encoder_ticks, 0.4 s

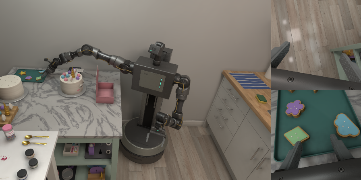R joints 0 106 -59 53 -11 10 147, 249 -1027 850, 28 -66 -70, -92 -40 0, 61. L joints 17 6 -22 124 -1 -108 24, 521 170 730, 53 0 -85, 1 -100 0, 110. Torso joints 571. Base. Camera 1569 238 1953, -78 -20 -59, -32 94 10
2044,3251,1377,2647,1921,2164,3722,61,2239,2117,1798,3458,2036,824,2323,110,571,0,0,2048

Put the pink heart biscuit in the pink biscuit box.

2042,3235,1383,2635,1924,2159,3715,61,2239,2117,1798,3458,2036,825,2324,110,571,0,0,2048
